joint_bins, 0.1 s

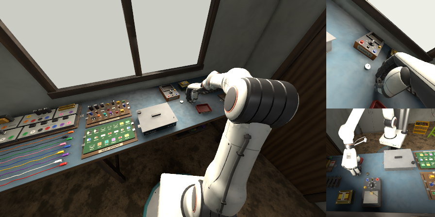R joints 9 20 99 27 40 -72, 700 -11 22, 1 0 -100, 90 44 0, 19, tips 21 45 176, 34 84 178, 9 86 178, -14 61 80, -31 59 72. Torso joints 338. Base. Head 4 45. Camera 22 162 606, 70 5 -71, 8 -100 0

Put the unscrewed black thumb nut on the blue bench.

128 128 128 128 128 128 46 128 126 128 128 131 128 128 130 128 128 128 128 128 128 128 128 128 128 128 128 128
